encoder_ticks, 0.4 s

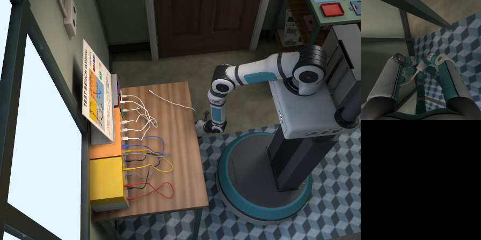R joints 20 115 72 9 -46 -139, 468 -178 526, 54 -31 -79, -21 85 -48, 28, tips 0 -22 147, 21 -7 147, 13 18 147, -13 18 147, -22 -7 147. Torso joints 848. Base. Camera 626 781 2360, -5 -49 -87, -99 11 0
2277,3357,2871,2147,1529,466,28,0,-22,147,21,-7,147,13,18,147,-13,18,147,-22,-7,147,848,0,0,2048

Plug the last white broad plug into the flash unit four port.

2276,3357,2871,2147,1529,466,11,0,-12,146,12,-4,147,7,10,147,-7,10,147,-14,-4,146,848,0,0,2048
